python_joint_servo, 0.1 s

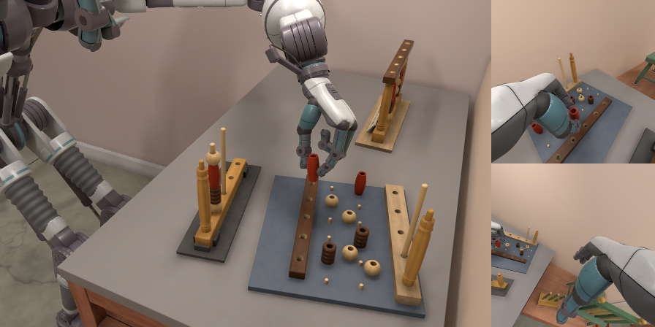R joints 130 64 -50 105 -98 107 -145, 644 -392 512, 0 0 -100, 100 0 0, 119, tips 21 -14 152, 30 130 154, 6 130 155. L joints 119 41 -89 101 70 -50 62, 811 7 141, -8 -37 -93, -98 22 -1, 9, tips 21 -36 153, 24 -76 154, 9 -54 84. Torso joints 377. Base. Camera 1012 -674 627, -38 73 -57, 89 46 0
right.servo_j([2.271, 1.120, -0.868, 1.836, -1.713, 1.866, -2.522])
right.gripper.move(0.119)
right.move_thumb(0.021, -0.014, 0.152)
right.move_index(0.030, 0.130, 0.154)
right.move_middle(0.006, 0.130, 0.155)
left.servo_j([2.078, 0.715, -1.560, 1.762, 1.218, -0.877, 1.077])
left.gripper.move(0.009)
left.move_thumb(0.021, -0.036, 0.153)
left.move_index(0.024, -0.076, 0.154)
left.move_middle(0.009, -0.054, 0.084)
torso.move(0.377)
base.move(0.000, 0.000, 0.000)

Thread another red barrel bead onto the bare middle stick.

right.servo_j([2.267, 1.122, -0.869, 1.839, -1.714, 1.863, -2.522])
left.servo_j([2.125, 0.759, -1.547, 1.928, 1.115, -1.009, 1.342])
left.gripper.move(0.000)
left.move_thumb(0.022, -0.043, 0.151)
left.move_index(0.024, -0.068, 0.152)
left.move_middle(0.009, -0.054, 0.081)
torso.move(0.378)
